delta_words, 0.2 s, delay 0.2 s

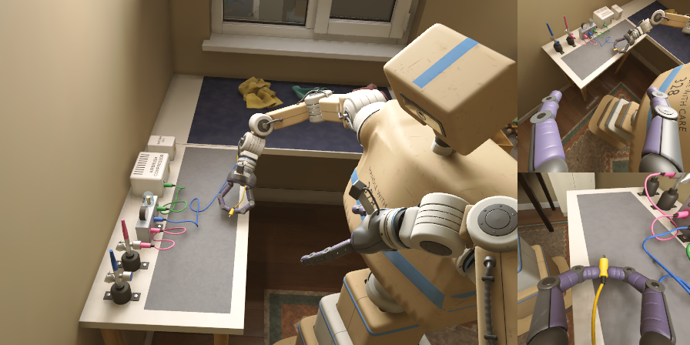R -31 917 928, -24 54 -80, -96 -1 28, 7, tips 0 -12 130, 0 11 131. L 168 556 522, -41 71 57, 69 -18 70, 126, tips 0 75 146, 0 -74 147. Base. Camera 945, 4 63 78, 100 -6 0

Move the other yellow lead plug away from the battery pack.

R right 1 down 24 near 9 tipaway 1 ccw 2 close 7t500514492i500476481 L right 0 tipaway 0 B500500500
